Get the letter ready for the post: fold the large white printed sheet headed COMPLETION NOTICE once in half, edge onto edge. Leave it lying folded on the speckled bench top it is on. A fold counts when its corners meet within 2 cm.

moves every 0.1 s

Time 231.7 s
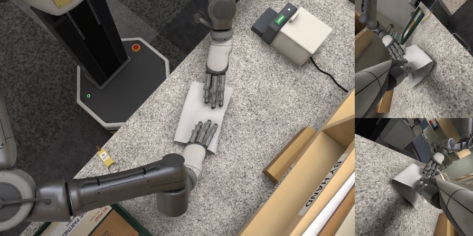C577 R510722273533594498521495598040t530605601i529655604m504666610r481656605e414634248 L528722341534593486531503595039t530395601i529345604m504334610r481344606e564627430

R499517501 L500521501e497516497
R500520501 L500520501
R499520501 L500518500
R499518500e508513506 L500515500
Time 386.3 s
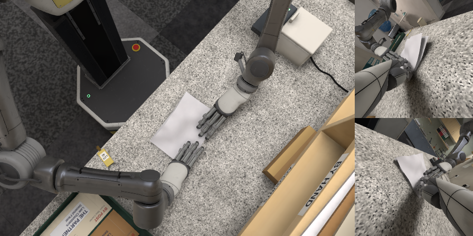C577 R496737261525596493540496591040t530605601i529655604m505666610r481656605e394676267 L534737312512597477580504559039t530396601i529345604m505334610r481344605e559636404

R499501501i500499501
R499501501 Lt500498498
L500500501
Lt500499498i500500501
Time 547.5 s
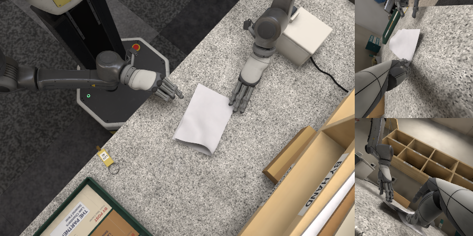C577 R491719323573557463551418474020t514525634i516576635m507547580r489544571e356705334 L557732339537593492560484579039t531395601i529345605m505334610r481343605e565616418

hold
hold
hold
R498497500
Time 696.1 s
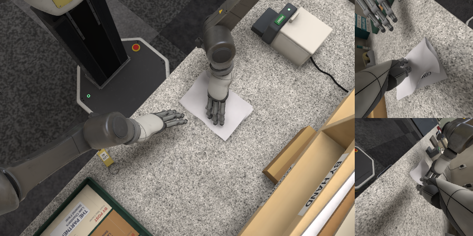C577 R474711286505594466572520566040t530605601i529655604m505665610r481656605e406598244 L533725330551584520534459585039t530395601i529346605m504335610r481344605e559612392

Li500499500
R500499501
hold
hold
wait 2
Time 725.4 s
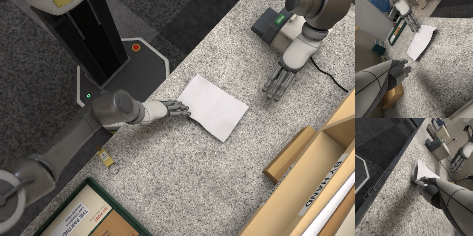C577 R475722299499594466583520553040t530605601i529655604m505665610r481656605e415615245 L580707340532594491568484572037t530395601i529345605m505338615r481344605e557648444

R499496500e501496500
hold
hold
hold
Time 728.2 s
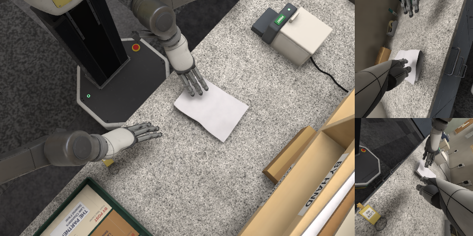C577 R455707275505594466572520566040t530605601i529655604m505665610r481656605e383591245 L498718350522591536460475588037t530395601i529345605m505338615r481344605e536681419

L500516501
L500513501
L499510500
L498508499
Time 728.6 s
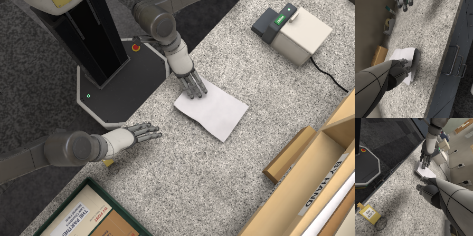C577 R455707275505594466572520566040t530605601i529655604m505665610r481656605e383591245 L498724350522591536460475588037t530395601i529345605m505338615r481344605e535682420

L497507498
L497506498
L498506497
L498506497
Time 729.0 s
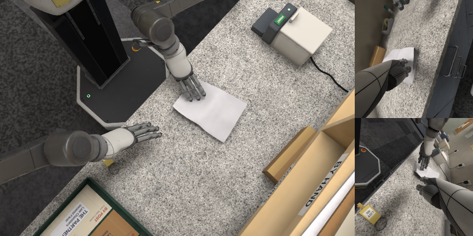C577 R455707275505594466572520566040t530605601i529655604m505665610r481656605e383591245 L497727349522591536460475588037t530395601i529345605m505338615r481344605e533684420

L497505498
L497504498
L498504499
L499504500m500496494
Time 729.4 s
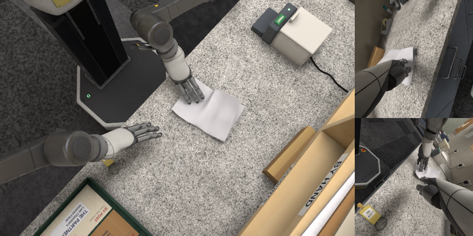C577 R455707275505594466572520566040t530605601i529655604m505665610r481656605e383591245 L496729347522591535460475588037t530395601i529345605m505338615r481344605e532685419

Lm500496494
L500502501m500499498
Lm501499497
Lm501499496
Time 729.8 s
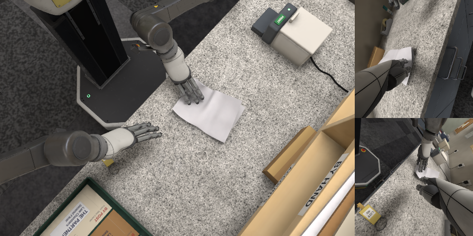C577 R455707275505594466572520566040t530605601i529655604m505665610r481656605e383591245 L496730347522591535460476589038t530395601i529345605m504337614r481344605e532685419

hold
Lm502495491
Lm501497495
Lm500499500
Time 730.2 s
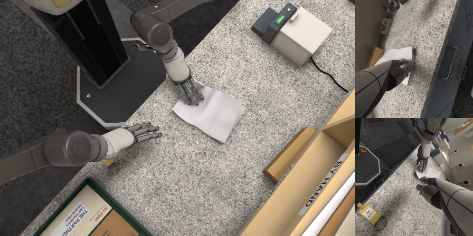C577 R455707275505594466572520566040t530605601i529655604m505665610r481656605e383591245 L496730347522591535461476589040t530395601i529344604m505333606r481344605e532685419

Lm499500502
R500499502 Li500501501m499501503
hold
Lm500501502
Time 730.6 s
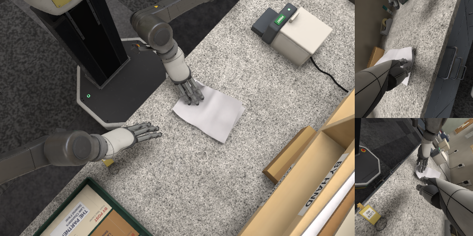C577 R455707275505594466572520566040t530605601i529655604m505665610r481656605e383592245 L496730347522591535461476589040t530395601i529345604m504333609r481344605e532685419

Li501502501m500501501
hold
hold
hold
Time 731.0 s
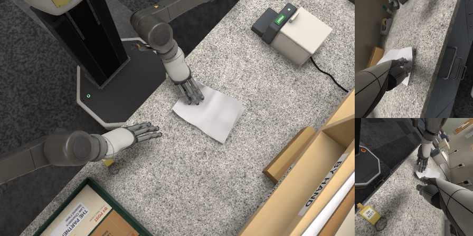C577 R455707275505594466572520566040t530605601i529655604m505665610r481656605e383592245 L496730347522591535460476589039t530395601i529345604m504334610r481344605e532685419

L503500503500503500500i501501502
L505500505500506500500
L507499506500507500500
L507499506501507500500e513488506
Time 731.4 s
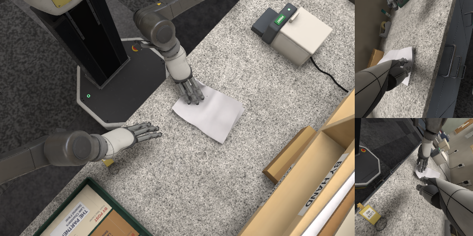C577 R455707275505594466572520566040t530605601i529655604m505665610r481656605e383592245 L498730348525591533467476591039t530395601i529345604m504334610r481344605e535683421

L507499506501507500500e513488506
R500499501 L507500506500507500500i500501501e512489508
L507500505500508501500
L507499506500508501500
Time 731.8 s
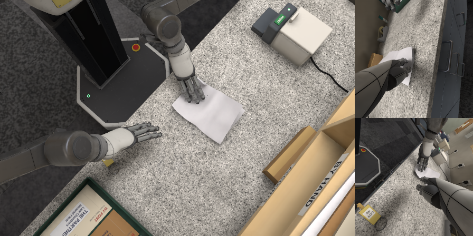C577 R455707275505594466572520566040t530605601i529655604m505665610r481656605e383591245 L501730350528591530477476594039t530395601i529345604m504334610r481344605e540678425

L507499506500507500500
L507500506500507500500i500500501
L508500505501507500500
L508500505501507500500i499501501
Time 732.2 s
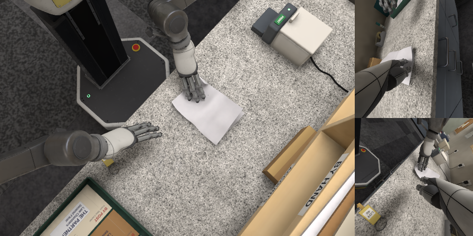C577 R455707275505594466572520566040t530605601i529655604m505665610r481656605e383591245 L504730352531591527487476596039t530395601i529344604m504334610r481344605e543674429

L507500505500507500500i499500500
L507500505500507500500i500501501
L508500506500507500500
L507499506500507500500i500502502
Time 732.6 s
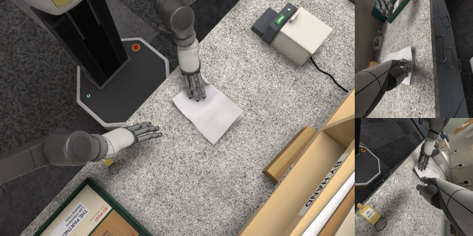C577 R455707275505594466572520566040t530605601i529655604m505665610r481656605e383591245 L507730353534591524498476597039t530395601i528345604m504334610r481344605e547669433

L507499505500507500500
L507500505500508500500i501501501
L508500505501508500500
L508500505501507500500
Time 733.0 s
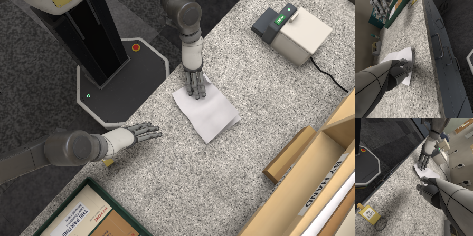C577 R455707275505594466572520566040t530605601i529655604m505665610r481656605e383591245 L511730355537591520509476597039t530395601i528345605m504334610r481344605e549665437

L508500505500507500500
L508500505500508500500
L508500505500508500500
L507500505500508500500
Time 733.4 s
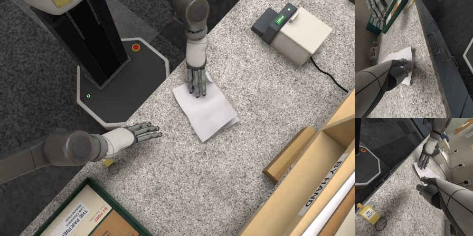C577 R455707275505594466572520566040t530605601i529655604m505665610r481656605e383591245 L514730356538591516518476595039t530395601i529345605m504334610r481344605e552660441

L507500505500508500500
L508500504501508500500
L508499504501508500500e508483503
L508499504500508500500e508482503
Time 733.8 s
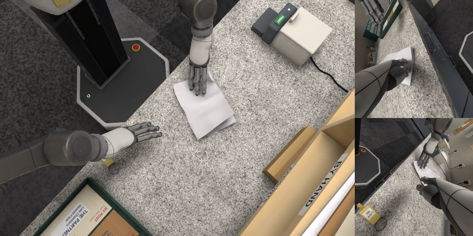C577 R455707275505594466572520566040t530605601i529655604m505665610r481656605e383591245 L517730357540591511531476592039t530395601i529345605m504334610r481344605e554654444

L508500504500508500500e506485504
L508500504500508500500i501501500
L507500504501509500500
L508500504501510500500
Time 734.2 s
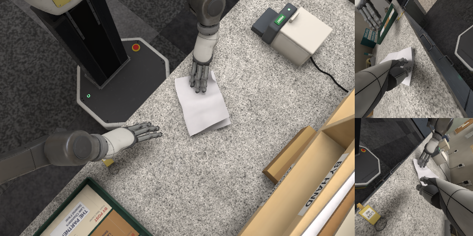C577 R455707275505594466572520566040t530605601i529655604m505665610r481656605e383591245 L521730359541591506542476587039t530395601i529345604m504334610r481344605e557648446

L508500503500510500500
L508500503500510500500
L508499503500510500500
L509499502501510500500i501501501
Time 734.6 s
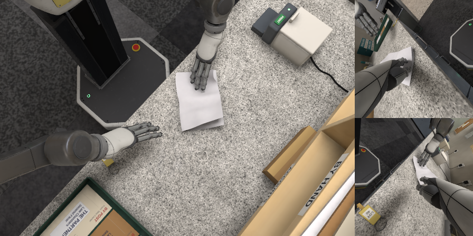C577 R455707275505594466572520566040t530605601i529655604m505665610r481656605e383591245 L524730359541591499555476580039t530395601i529346604m505334610r481344605e559642448

L509500502500511500500i500501502
L508500502500512500500
L508499501500512500500i500500501
L508499501501512500500
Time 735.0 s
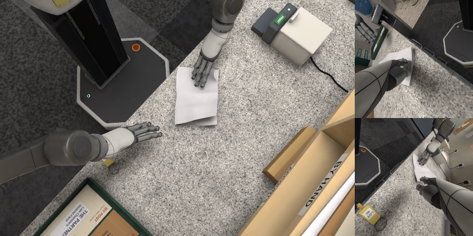C577 R455707275505594466572520566040t530605601i529655604m505665610r481656605e383591245 L528730359541591492568476569039t530395601i529345605m504334610r481344605e561635447

L508500499501514500500
L507500498500515500500
L507500498500515500500
L507499498501514500500
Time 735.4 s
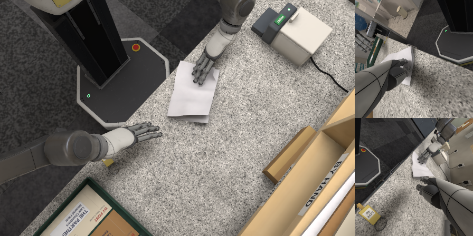C577 R455707275505594466572520566040t530605601i529655604m505665610r481656605e383591245 L531730358538591485579476556039t530395601i529345605m504334610r481344605e563627442

L507499497501514499500
L505500495500515500500
L504500494500515500500i501501501
L504499494501514500500
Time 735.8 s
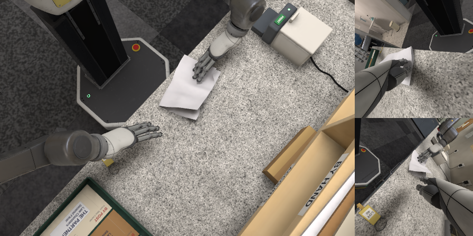C577 R455707275505594466572520566040t530605601i529655604m505665610r481656605e383591245 L534730356533591475591476535039t530395601i529345605m504334610r481344605e565617432

L502499496501509499500
hold
hold
hold
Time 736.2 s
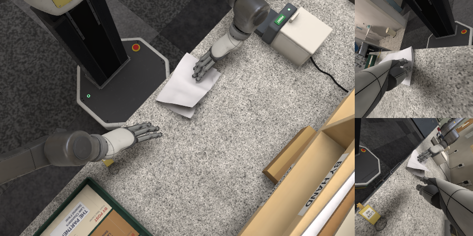C577 R455707275505594466572520566040t530605601i529655604m505665610r481656605e383591245 L534730354532591474593476527039t530395601i529345605m504334610r481344605e566612426

hold
hold
L499500501
L499499502
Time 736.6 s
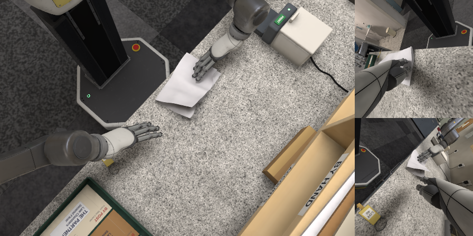C577 R455707275505594466572520566040t530605601i529655604m505665610r481656605e383591245 L534730354532591474593476527039t530395601i529345605m504334610r481344605e566612426

hold
Li500501500
hold
Li500500499
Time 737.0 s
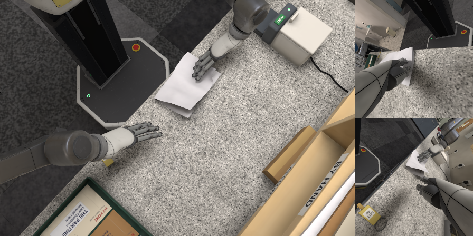C577 R455707275505594466572520566040t530605601i529655604m505665610r481656605e383591245 L534730355532591474593475527039t530395601i529346605m504334610r481344605e566612427

hold
hold
Li500500501
hold
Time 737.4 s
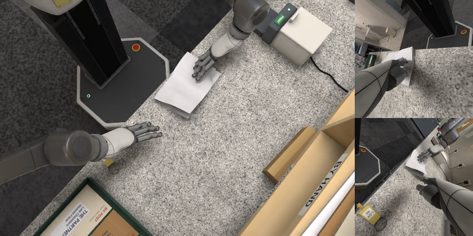C577 R455707275505594466572520566040t530605601i529655604m505665610r481656605e383591245 L534730355532591474593475527039t530395601i529346604m504334610r481344605e566612427

R500498505500499500500
R500495519500496501500 L499500501500501500500i500499500
R500492532499493502500 L498500500500502500500
R501492537499492502500 L498500500500502500500
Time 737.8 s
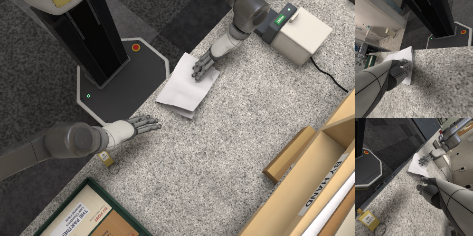C577 R455705282506594466568521570040t530605601i529655604m505665610r481656605e387590245 L534730355531591473593476526040t530395601i529344604m504334610r481344605e566612426

R503493537499492502500 L498499501500502500500
R505495537499492502500 L498499501500502500500
R506497536500493502500 L497499501500502500500
R507499535500494501500 L497500500500502500500
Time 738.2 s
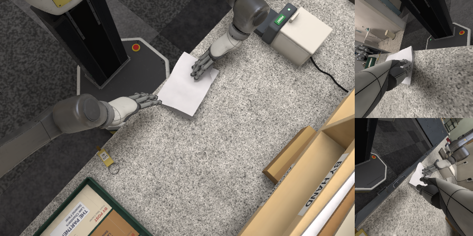C577 R457703297507593465560524577040t530605601i529655604m505665610r481656605e400590245 L533730355530591472594476524039t530395601i529344604m504334610r481344605e566611424

R508500534500494500500 L498499500500502499500i500501500
R509501535500494500500e539510504 L498499501500502499500
R510502535501494500500e543508507 L498499501500502500500
R512504535501494500500 L498500501500502500500
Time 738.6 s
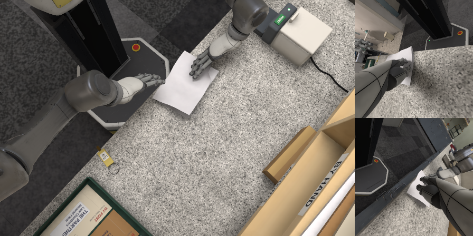C577 R461704311509594466553524581040t530605601i529655604m505665610r481656605e416595247 L532730354530591472595475521039t530395601i529345604m504334610r481344605e565610422

R513505534500494500500 L498499500500502500500
R514506533500494500500 L497500500500502500500
R513506529500495499500 L497499500500502500500
R507504518501497499500
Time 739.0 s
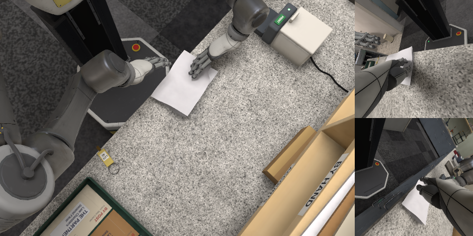C577 R468707325512593466546525585040t530605601i529655604m505665610r481656605e434601252 L532730354529591471595476518039t530395601i529345604m504334610r481344605e565609421

hold
hold
L498499500
hold
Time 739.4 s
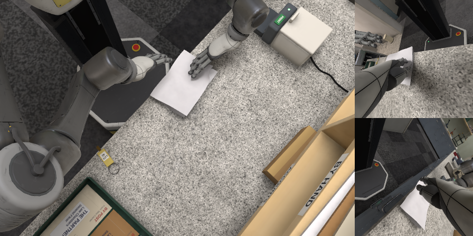C577 R468707326513594467545524586040t530605601i529655604m505665610r481656605e435602252 L532729354529591471595476518039t530395601i529345604m504334610r481344605e565609421

hold
R499500499
hold
hold
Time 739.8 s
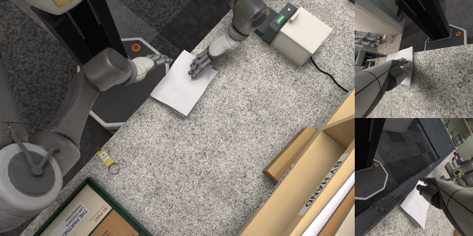C577 R468707326513594467545524586040t530605601i529655604m505665610r481656605e434602252 L532730354529591471595476518039t530395601i529345604m504334610r481344605e565609420

hold
R510505511
R521511521e535510518
R525513525e539511521
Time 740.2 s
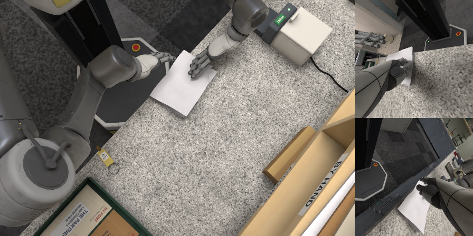C577 R472710330512594467545524586040t530605601i529655604m505665610r481656605e441604256 L531729354529591471595475518039t530395601i529345604m504334610r481344605e565609420

R522513523e530514518
R516513519e522515514
R511513513e516515511
R507512508e508513506
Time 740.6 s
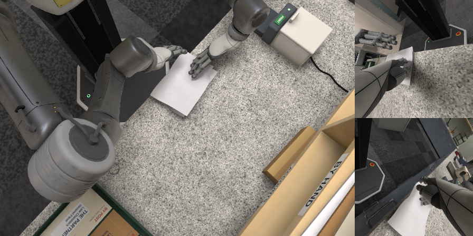C577 R480716338512594467545524586040t530605601i529655604m505665610r481656605e452610263 L532730354529591471595476518039t530395601i529345604m504334610r481344605e565609421

R503513505e503516503
R501514502e500516501
R500514502e499515500
R499514501e499515501
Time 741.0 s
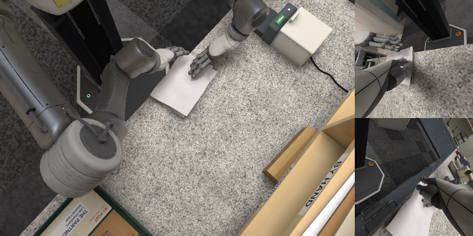C577 R482722339512594467545524586040t530605601i529655604m505665610r481656605e454616264 L532730354529591471595476518039t530395601i529345604m504334610r481344605e565609421

R499512501e499511500
R499509500e500509502
R499507501e499507500
R499507500e498508500
